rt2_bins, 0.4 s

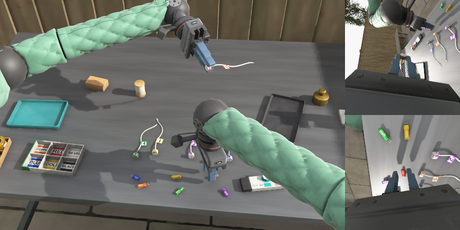R 722 49 30, 0 0 -100, 54 84 0, 24. L 887 185 228, -33 -88 -33, 11 31 -94, 16. Camera 189 -340 894, 51 50 -70, 66 -75 -4

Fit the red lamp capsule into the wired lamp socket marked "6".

0 128 128 116 128 128 128 199 128 128 128 128 128 128 255
